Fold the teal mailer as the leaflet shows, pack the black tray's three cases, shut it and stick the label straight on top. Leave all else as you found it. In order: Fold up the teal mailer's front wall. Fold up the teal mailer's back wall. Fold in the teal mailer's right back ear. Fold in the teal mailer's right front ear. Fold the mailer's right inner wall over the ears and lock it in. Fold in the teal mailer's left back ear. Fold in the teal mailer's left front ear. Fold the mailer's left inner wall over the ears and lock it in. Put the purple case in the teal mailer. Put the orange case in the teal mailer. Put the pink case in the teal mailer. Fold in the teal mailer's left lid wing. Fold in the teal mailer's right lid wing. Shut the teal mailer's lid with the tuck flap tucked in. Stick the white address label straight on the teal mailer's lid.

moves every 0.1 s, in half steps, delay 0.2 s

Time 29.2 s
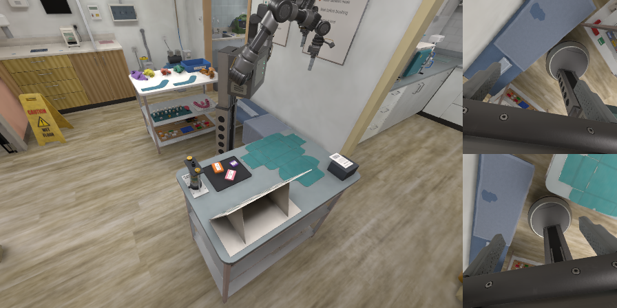C541 R630597570500600500454500411110e557522551 L653587677500600500454500411110e601524707

B514499423
B514499427
B513499432
L500500500 B511499438
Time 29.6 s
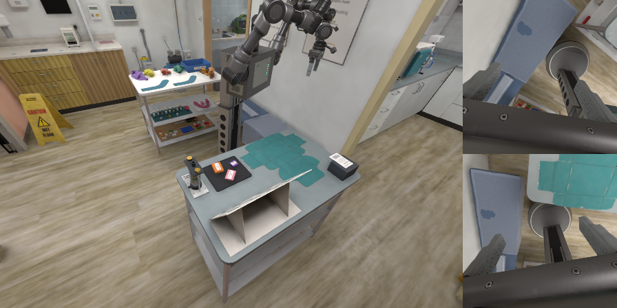C541 R623597548500600500437500422110e549522545 L666587648500600500437500422110e619524691

B510499444
B509499451
R500498504 L498498504 B508499457
B507500463
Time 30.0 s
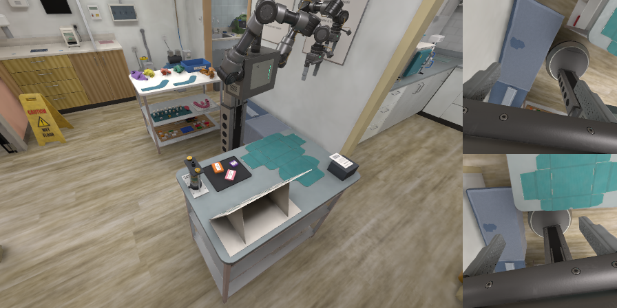C541 R611597526500600500423500436110e537522538 L674587616500600500423500436110e637524666

B506500470
L500500502 B505500476
B503500484
R500500502 L498500504 B501500491
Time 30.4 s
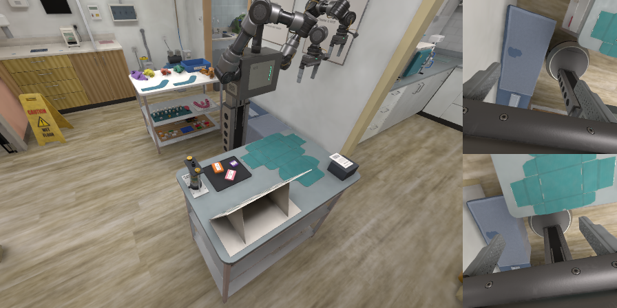C541 R605597518500600500417500444110e533522537 L675587601500600500417500444110e643524656

hold
hold
hold
R500500500
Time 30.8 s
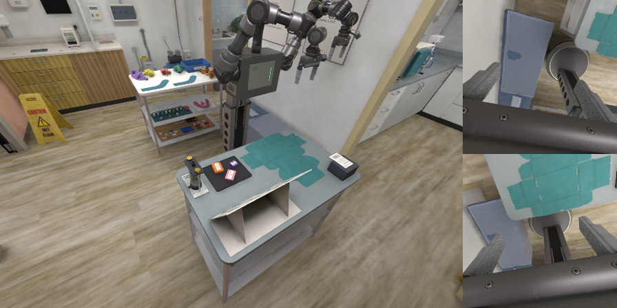C541 R602597515500600500415500447110e531522536 L675587596500600500416500446110e644524652

hold
hold
hold
L500500502
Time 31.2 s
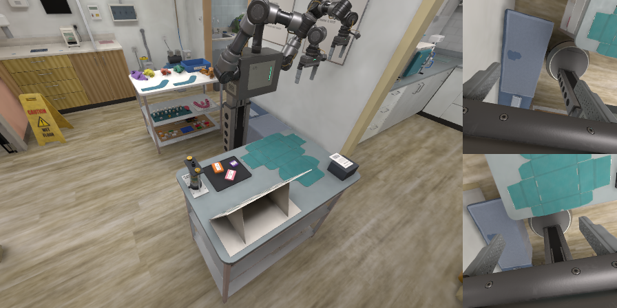C541 R602597515500600500416500446110e531522536 L676587597500600500416500446110e644524652

hold
hold
hold
hold
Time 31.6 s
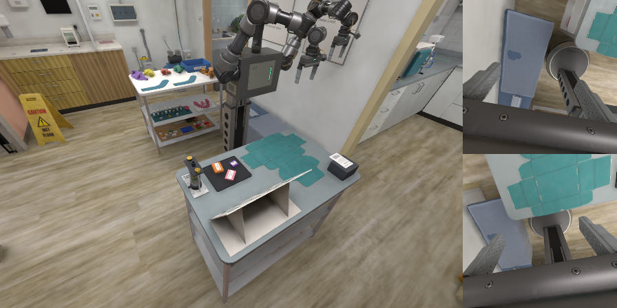C541 R602597516500600500416500446110e531522536 L676587597500600500416500446110e644524653

hold
R500504500500504500500
R500508498502510500500
R500514496502516500500
R500518494502520498500
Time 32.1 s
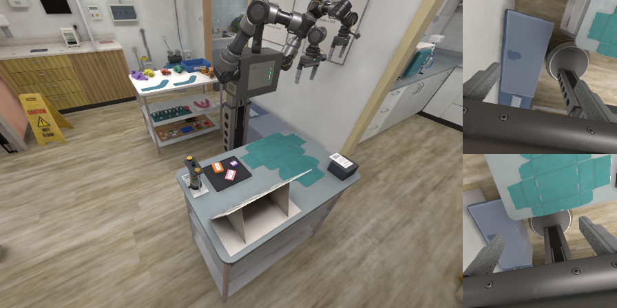C541 R602598515500600500414500449110e532522536 L676587597500600500416500446110e644524653

R500522494502526498500
R500526492504532498500
R498534492506538500500
R498538490506544500500e501512468
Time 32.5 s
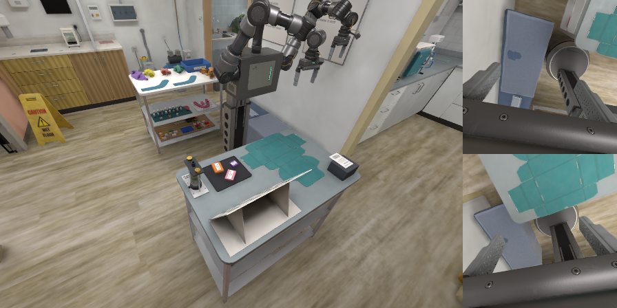C541 R602602514501600502407502464110e532524531 L676587597500600500416500446110e644524653

R498544490506550500500e501514466
R498546490506554500500e501516462
R494552492506560500500e501522454
R494554490506564502500e498524450
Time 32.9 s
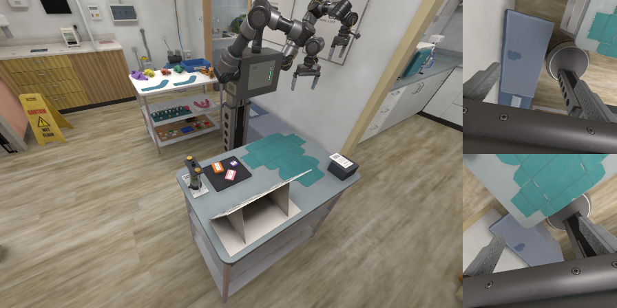C541 R602610512502600506400502495110e532526524 L676587597500600500416500446110e644524653

R492558488508568502500e498528448
R490560490508570504500
R488564490508576504500
R486566492508580506500
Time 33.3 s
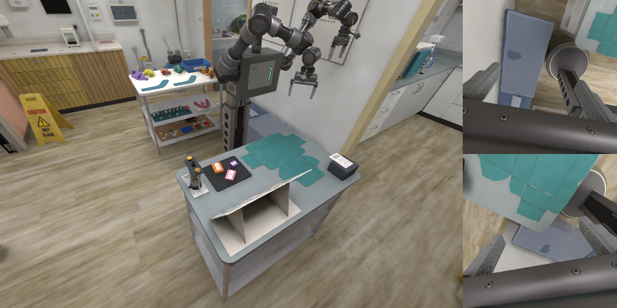C541 R601621510504600509407500538110e532531515 L676587597500600500416500446110e644524653

R484566493508582506500
R480568495508584506500
R478570495508586508500
R476570497508588508500
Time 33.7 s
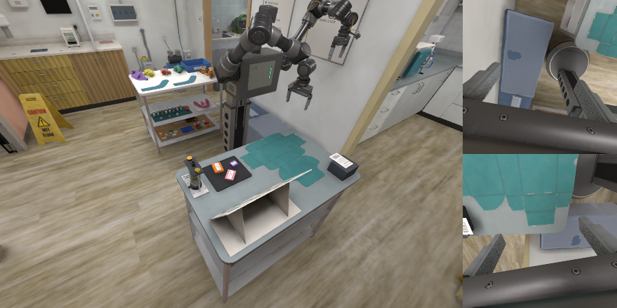C541 R598634509506599512440494580110e531539503 L676587597500600500416500446110e644524653

R476568499508590510500
R474568499508590510500
R472568499508592510500
R470566501508592508500
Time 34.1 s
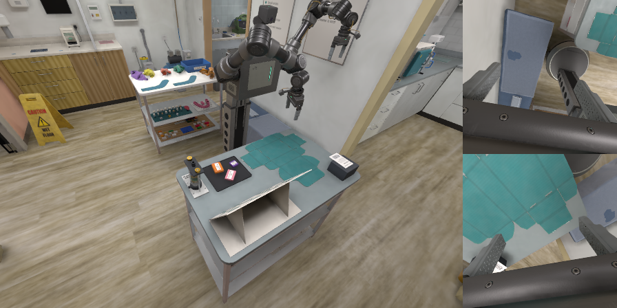C541 R593647509507599513495487599110e530549492 L676587597500600500416500446110e644524653

R468564501508592508500e482564447
R466562503508590510500e482568449
R466562503508588510500e482568453
R466558503508586508500e481566459
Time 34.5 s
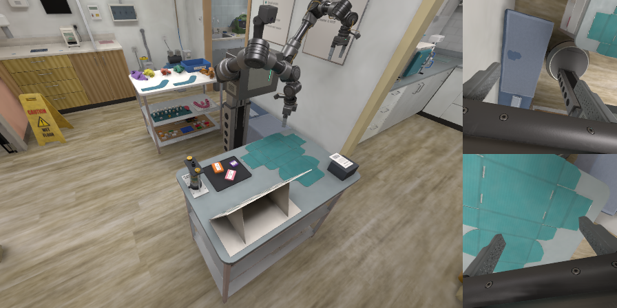C541 R588658509510599514546483587110e528558485 L676587597500600500416500446110e644524653

R466556503508586508500e479564463
R466552503508584508500e477564465
R466548505508582508500e477564469
R468544505508578506500e477562473
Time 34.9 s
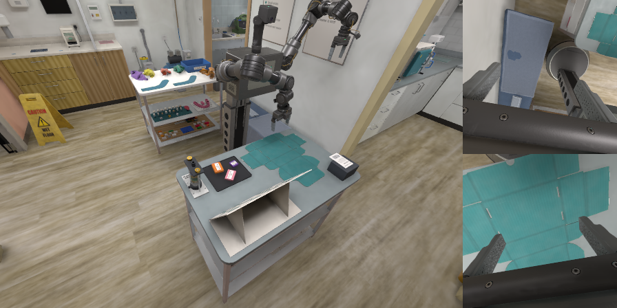C541 R582669509512598513587483547110e524571477 L676587597500600500416500446110e645524653

R468544503508576506500e475560475
R470540503506572504500e477556479
R470536505506568504500e477554481
R472532505506564502500e475552483
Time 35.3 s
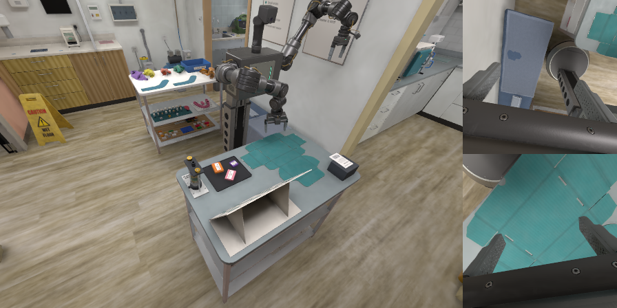C541 R575679510515598511599486491110e519586470 L676587597500600500416500446110e644524652

R472530503508562502500e473548485
R474528503508556502500e480544491
R476524503506552502500e478540489
R480522503506546502500e486538494
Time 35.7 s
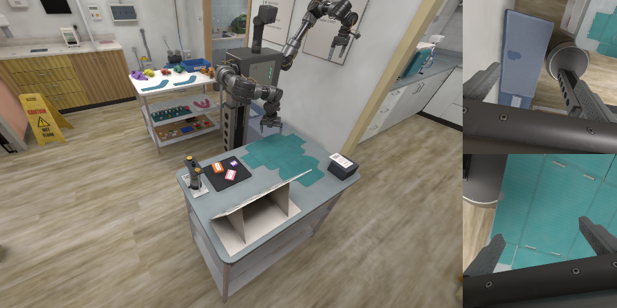C541 R570684510518598509589488456110e515593468 L676587597500600500416500446110e644524652

R482518503506542500500e486534496
R484516503504536500500e484526495
R484514503504532500500e486526496
R488510500504526500500e488520496
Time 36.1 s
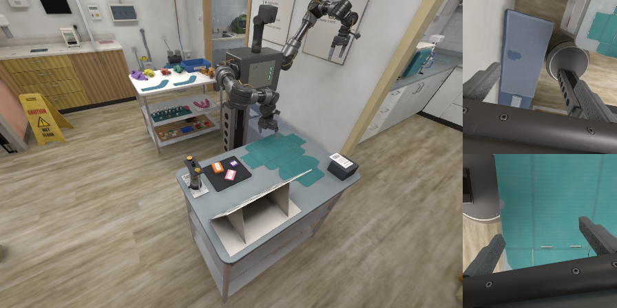C541 R566689511520598507570491429110e511602466 L676587597500600500416500446110e644524653

R490508502504520500500e490514498
R494506502502514500500e494512496
R496504502500510500500
hold
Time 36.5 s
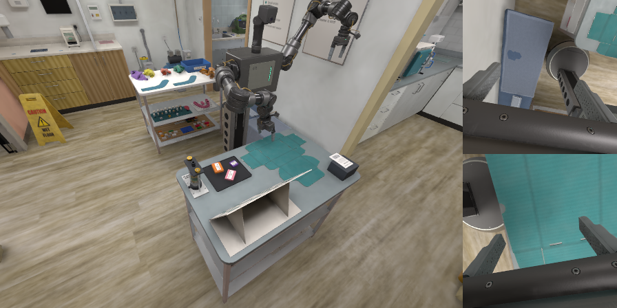C541 R564690511521598507558493419110e509605466 L675587597500600500416500446110e644524653

hold
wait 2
L502502502
L506506508496502502500
L511512516494502502500
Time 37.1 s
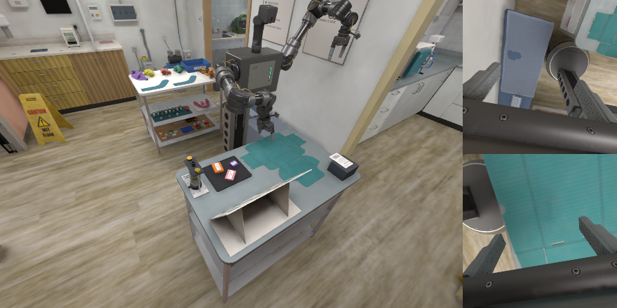C541 R564691511521598506556493418110e509605466 L676587597500600500416500446110e645524653

L515520524490504504500e511522540
L519528529488504506500e514528550
L521536533482508509500e520540561
L523546533480510511500e528552569
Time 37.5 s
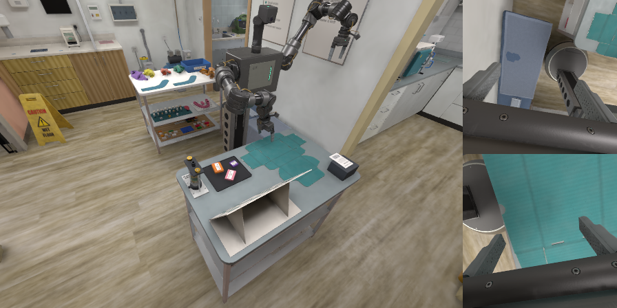C541 R564691511521598506557493418110e509605466 L677589599499600497415497448110e646526657

L521558531476512511500e532564575
L519570525474514513500e539578577
L512580514470518513500e543592577
L502590500466524515500e546604571
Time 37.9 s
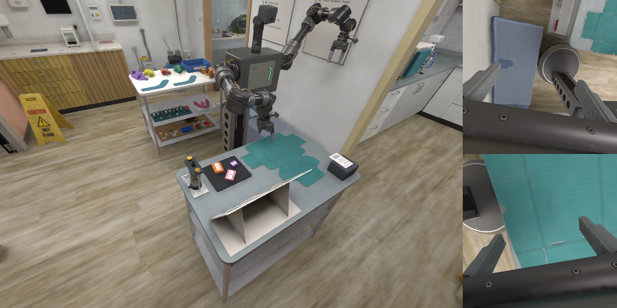C541 R564691511521598506557493418110e509605466 L682599606490598482412483455110e653540673

L491596482462528515500e550616562
L481600463460530515500e556626546
L476600445462526515500e563636528
R500500498 L474596429467520517500e568640506
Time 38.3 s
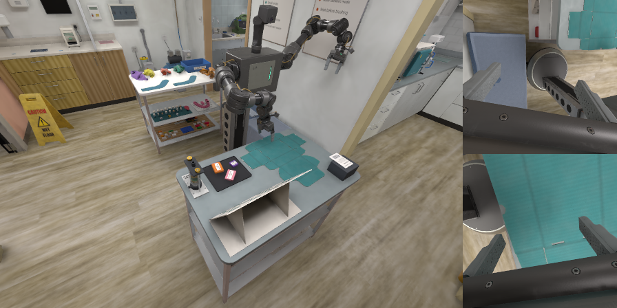C541 R564691512521598506557493418110e509605466 L682614606478591466409468472110e660555683

L475592417473512519500e570638484
L475590407479504519500e567636462
L471588395485502521500e566626440
L460580387491504518500e563616420
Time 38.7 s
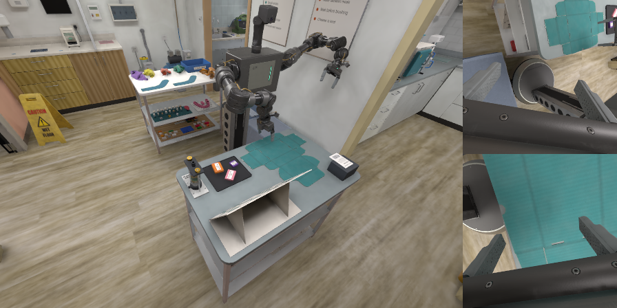C541 R564691511521598506557493418110e509605466 L678633594463578450411454494110e672581685

L446576380495506516500e559608404
L434566374494510512500e550596390
L422556372496514508500e546576374
L414546377500516504500e536560367
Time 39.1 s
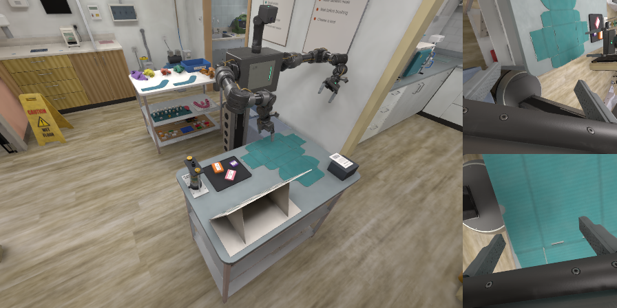C541 R564691511521598506557493418110e509605466 L670649573452569446418443501110e685605671

L406538383502516500500e527548359
L402532391502518498500e519530355
L401528401502518494500e509516360
L403522409502518490500e502504364
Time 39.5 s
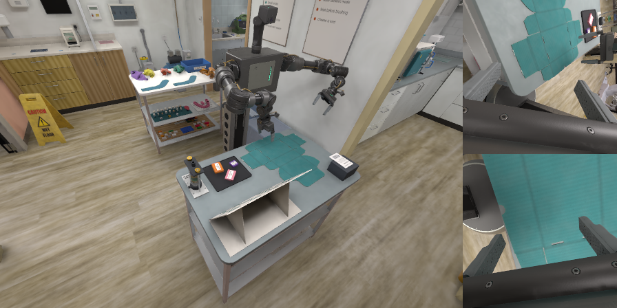C541 R564691511521598506557493418110e509605466 L655659549444566451421440509110e693618646

L407516421502518486500e494492368
L412514433501518484500e488482374
L420512443501516482500e482476385
L428512452501514482500e479472397
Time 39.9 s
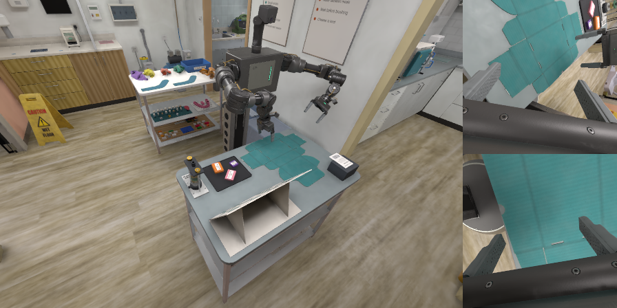C541 R564691511521598506557493418110e509605466 L636664531442570459419444519110e693619619

L439510460499512482500e477470411
L449510468499512482500e475472421
L457508473499510484500e476476433
L467506479500508486500e478478445
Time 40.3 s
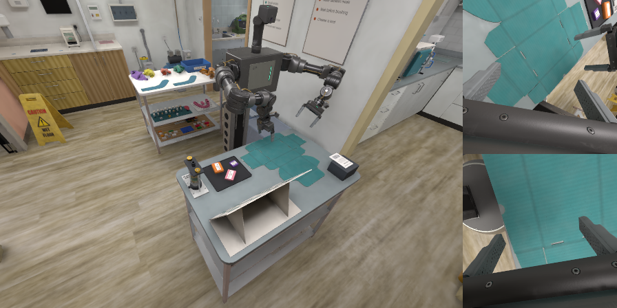C541 R564691511521598506557493418110e509605466 L622666521447577465415454527110e690614598

L475504485500506490500e483480459
L484502491500504492500e487484470
L490502494e493486482
Le498492492
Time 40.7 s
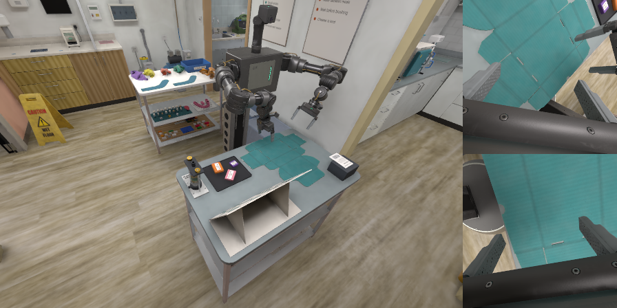C541 R564691511521598506557493418110e509605466 L615667516453582468413462532110e685609586

hold
hold
hold
hold
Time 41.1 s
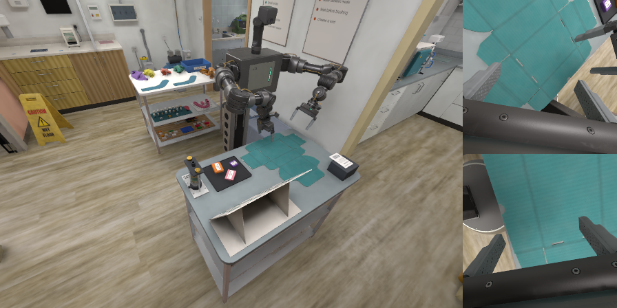C541 R564690511521598506557493418110e509605466 L614668515454583469413464532110e685608585

R500510500500500500470 L476528487498500500460
R500520502 L451558472498502498460
R500528502 L433582460500502500460
R500530500 L430584454500500500460
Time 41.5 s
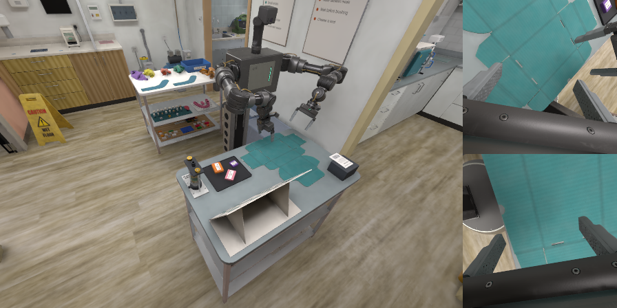C541 R564692511521598506557493418102e509606466 L611671514454583468413464533099e684609584

R500530500 L433584458500500500460
R500530502 L433584460498500498460
R500530502 L439582464498500498460
R502532500 L441580466500500500466
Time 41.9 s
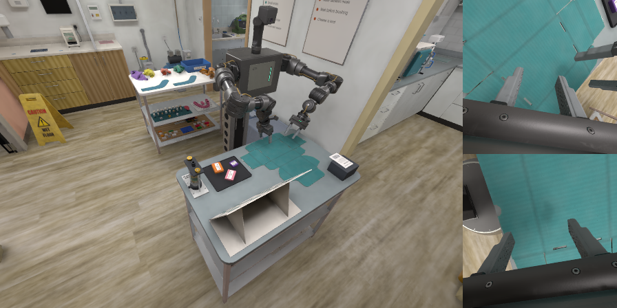C541 R564697511521598506557493418080e509611466 L598687506454583469413464533041e675620572

R500532500502500500500 L453570472500500500500
R500530500 L465562479e463536481
R500528502 L482548489
R500526502 L492536494
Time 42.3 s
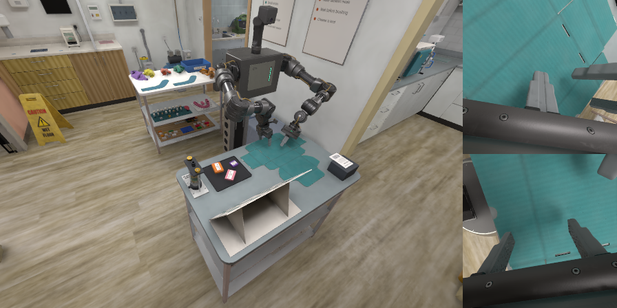C541 R564704511521598507557494418080e508618466 L587703499454583469413464534000e663633563

R500526502 L500528500
R500522500 L502520500
R500516500 L500514500
R502508498 L502510500
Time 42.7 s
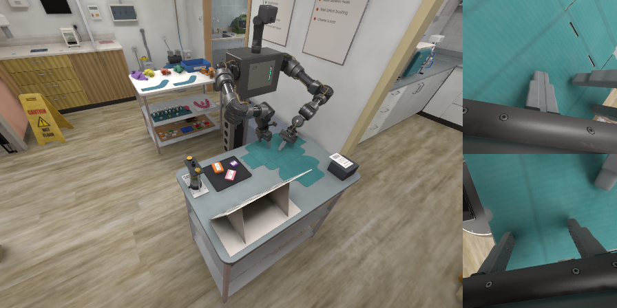C541 R564708512521598507557494418080e508621467 L586708499454583468413465534000e661636563

R510508496 L510508496
R520508491498502498500 L520508489500502500500
R534508485498504498500 L531508483500504500500
R541508481498506498500 L541508479
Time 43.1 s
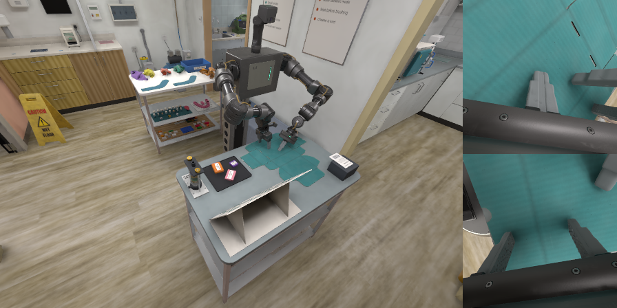C541 R565709511520598507557495418080e509622467 L587709498454583468413464534000e661637564

R543508481 L541508479502504498500
R536508485498504496500 L535508481
R522508489
L512508494
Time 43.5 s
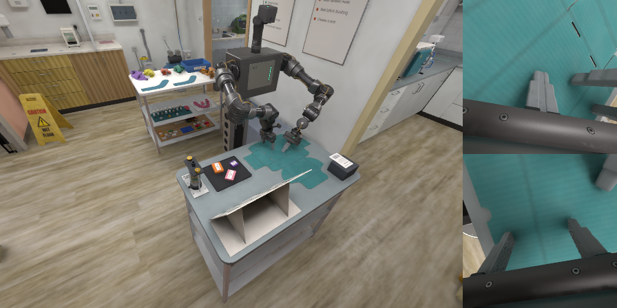C541 R571709509520598507555495416080e512621468 L593709495453583470414464537000e662636564

hold
R504508496496502498500
hold
hold
hold
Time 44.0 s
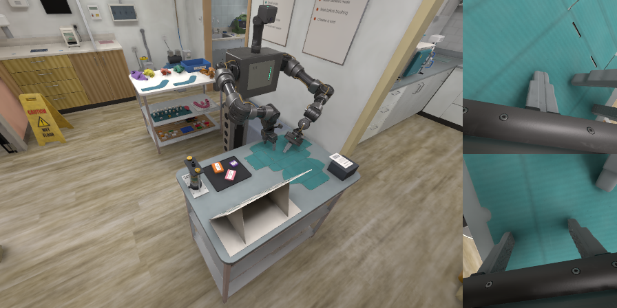C541 R572709508520598507554495416080e513622468 L594709494453583470414464537000e662635563

R502492500e502488498
R500480504e506478498
R497478516496500502500
R491488528494502510500
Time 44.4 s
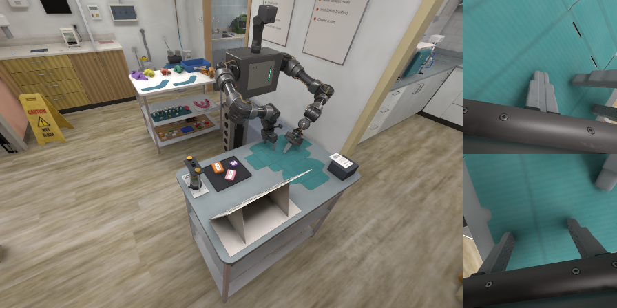C541 R572707509521598506554494416080e514620468 L594709494453583470414464537000e662635563

R491496544491504522500e597478531
R492502554487504528500e630458546
R495508542487504524500e614466546
R497512522491502516500
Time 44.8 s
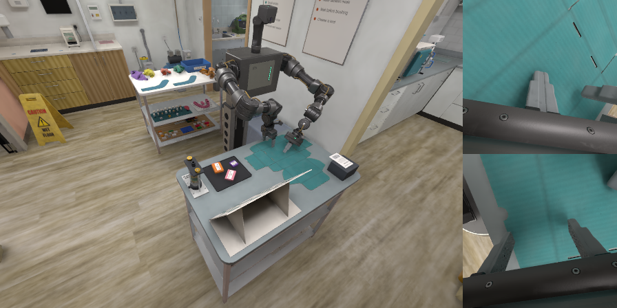C541 R571706515512599502553495415080e522617470 L594709494453583470414465537000e662635563

R498520506
R500524498
R502520494
R506510490
